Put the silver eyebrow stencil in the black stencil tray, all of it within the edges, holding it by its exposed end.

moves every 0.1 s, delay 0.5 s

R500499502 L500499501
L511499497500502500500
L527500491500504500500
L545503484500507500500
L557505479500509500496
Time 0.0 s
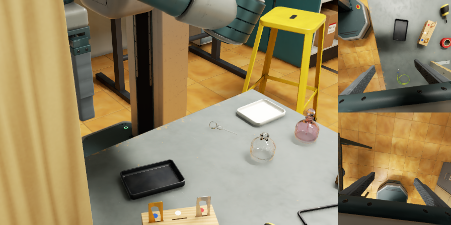C532 R327577474500600500440500580128e331543553 L450588405500600500560500420128e522556433

L563509477500510500500
L565513476499511500488
L565517476499511500500
L564520476499512500486
L563523476499512500500
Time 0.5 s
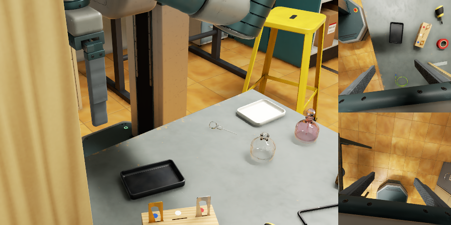C532 R327577474500600500440500580128e331543553 L459589401500600501556500417126e527554435

L561526477499513500483
L559530477499514500500
L557534479499515500483
L548536482499516500500
L537534487499515499500e506501506
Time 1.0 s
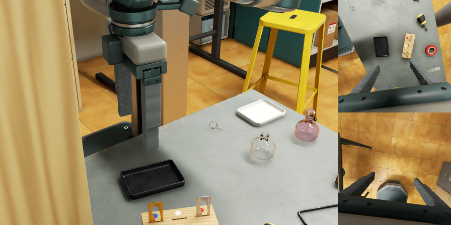C532 R327577474500600500440500580128e331543553 L483596391500600501543501410098e544546446

L524526492499511499500
L513515496
hold
L502501501499501500500
hold
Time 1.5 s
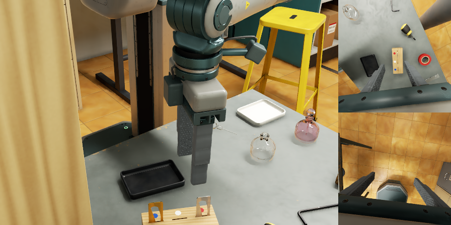C532 R327577474500600500440500580128e331543553 L505609382499600501524501403064e552540453

hold
L500500501500500500486
L499508501
L499517502500500500478
L499523502
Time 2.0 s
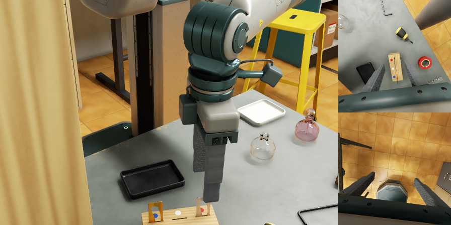C532 R327577474500600500440500580128e331543553 L509614380500600500517500401064e553541454

L500523502499500500490
L500520501
L500515502
hold
hold
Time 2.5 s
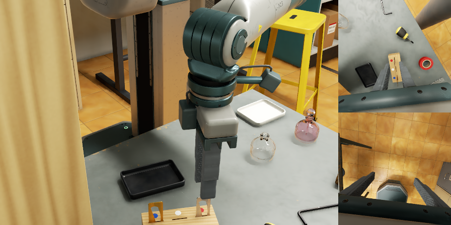C532 R327577474500600500440500580128e331543553 L509618380500600500517500401030e553541454

L500500501
L500499501500500500480
hold
hold
hold
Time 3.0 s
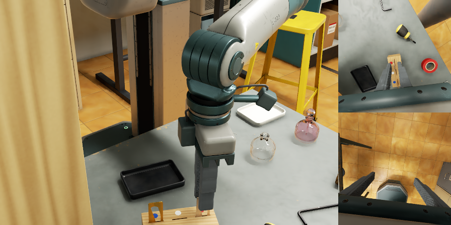C532 R327577474500600500440500580128e331543553 L509625381500600500517500401020e552541453

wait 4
L501497502
hold
hold
L500498502
hold
hold
hold
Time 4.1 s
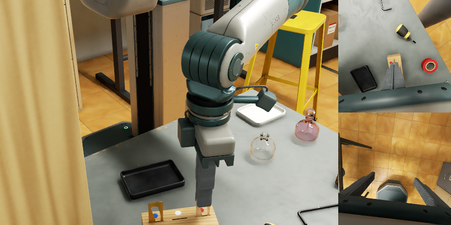C532 R327577474500600500440500580128e331543553 L509625381500600500517500401000e552541453

L500492502
L500485502
L500475501
L500469502500501500500
L498470504502505499500
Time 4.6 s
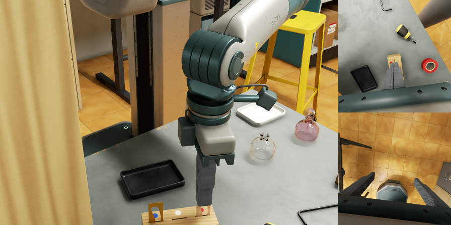C532 R327577474500600500440500580128e331543553 L509625381500600500517500401000e553541453

L496475506505510498500
L493482509508516496500
L491488511509520495500
L489492515510522494500
L488494519510523494500
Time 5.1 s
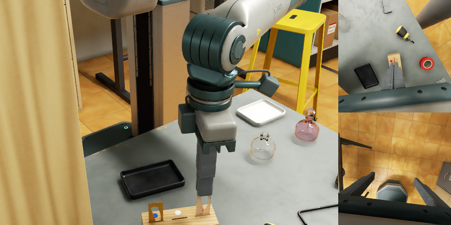C532 R327577474500600500440500580128e331543553 L509617381500600500516500401000e553540454

L486496522511524494500
L486498524511524494500
L485500526511524494500
L484501528511524494500
L483503529510524494500
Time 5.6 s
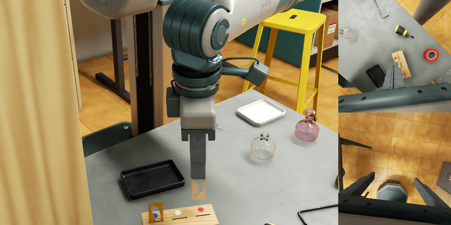C532 R327577474500600500440500580128e331543553 L506612384507599509494510401000e549543450

L483505530510524494500
L483507530511524494500
L484507529511523494500
L487506523509518496500
L491505517506513497500
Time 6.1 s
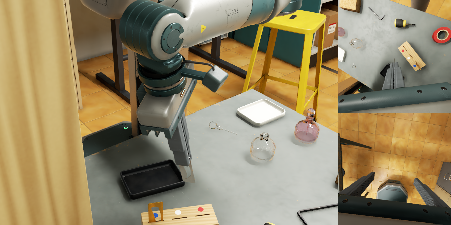C532 R327577474500600500440500580128e331543553 L500612394520596519464525410000e544547446

L494503512504509498500
L495503510503507498500
L496502509503507498500
L495503509503506499500e493504495
L495503509504507499500
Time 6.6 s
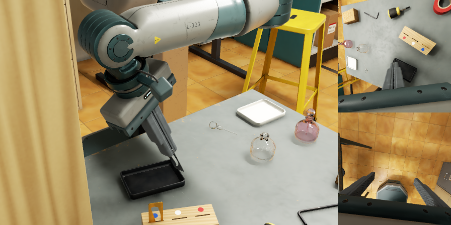C532 R327577474500600500440500580128e331543553 L494615404533591524442540429000e539552442

L494504510504509498500
L493506512505512497500
L492507514506514496500
L491509516508517495500
Re504499498 L490512516509520495500e479493488
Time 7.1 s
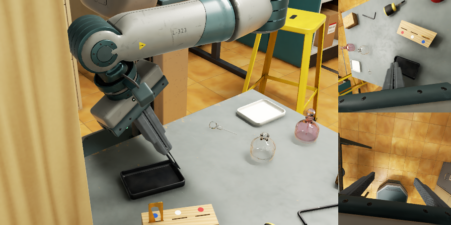C532 R327577474500600500440500580128e331543553 L492616407538589524436544437000e537554441

L491514514509519495500
L494514511507516496500
L497511508
L499506505
L500502503501502500500
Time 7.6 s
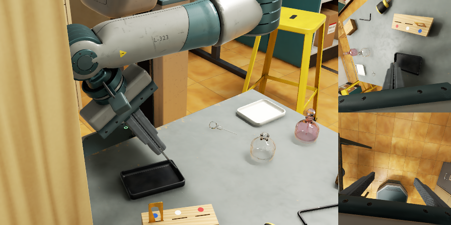C532 R327577474500600500440500580128e331543553 L489620412546586524429552453000e533554438

hold
hold
hold
L499503500
L499507499499500500500
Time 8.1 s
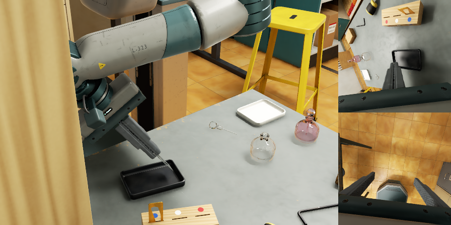C532 R327577474500600500440500580128e331543553 L487624415553582522425558469000e527553436

L499510499
L499510500
L499508500
L500505501500500500525
L500503501
hold
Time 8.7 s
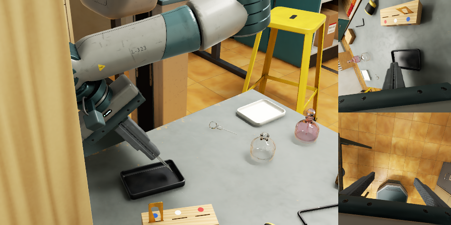C532 R327577474500600500440500580128e331543553 L487625415553582522424558469000e527553435

hold
L500499501499500501532
L498502500
L496506500500500500524
L495509499
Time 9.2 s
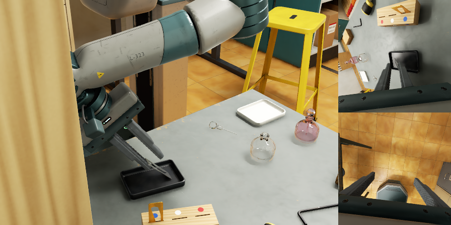C532 R327577474500600500440500580128e331543553 L486629414553582522424558469025e526554435

L495510499
L496508499
L497505500
L498503500
hold
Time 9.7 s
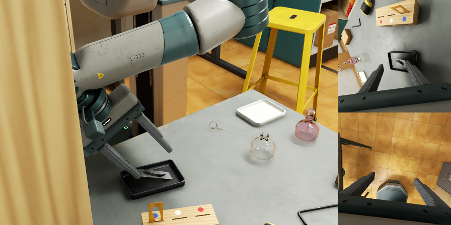C532 R327577474500600500440500580128e331543553 L486630414553582521424557469080e526554435

hold
hold
hold
L499484501
L498470501
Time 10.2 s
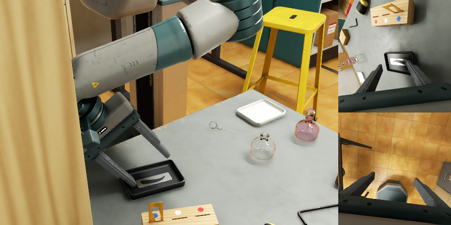C532 R327577474500600500440500580128e331543553 L484633414553582522424558469080e523555433

L496463500
Re502499499 L495464500e498490499
Re502498498 L494468499e494485498
L494470499e492479498
L494470499e492475498
L493467499e491471498
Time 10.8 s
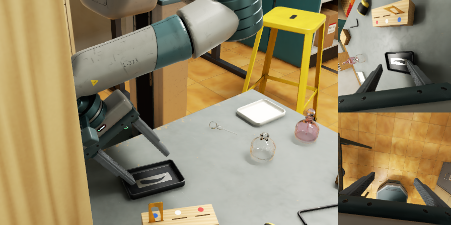C532 R327577474500600500440500580128e331543553 L484630413553582522424557469080e523554434

R501499502 L492463498e489468498
L491463497e486465498
L494472498
hold
hold
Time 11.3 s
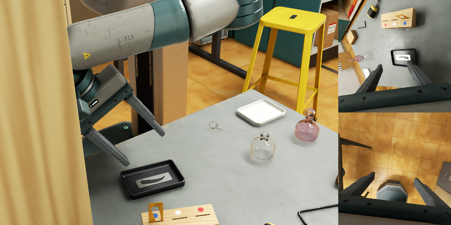C532 R327577474500600500440500580128e331542553 L482618413553582521424557469080e522548433

L500497501
hold
hold
hold
hold
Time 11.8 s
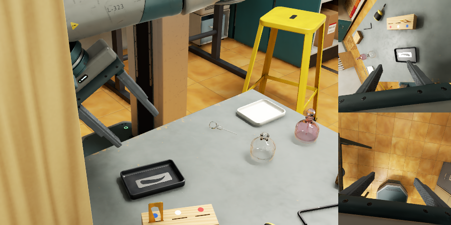C532 R327577474500600500440500580128e331542553 L479606411553582522424557469080e519538433

hold
hold
hold
hold
hold
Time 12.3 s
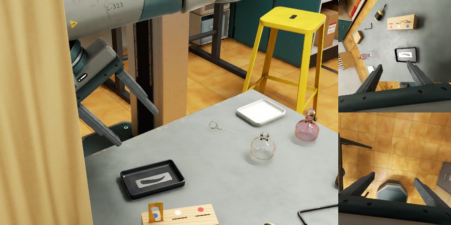C532 R327577474500600500440500580128e331542553 L479606411553582522424558469080e519537433

hold
hold
hold
hold
hold
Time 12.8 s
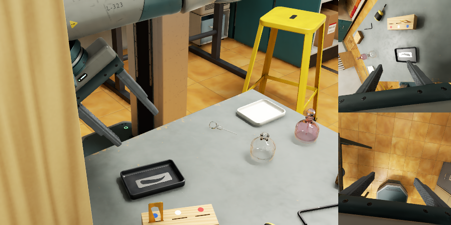C532 R327577474500600500440500580128e331542553 L479606411553582522424558469080e519537433

done
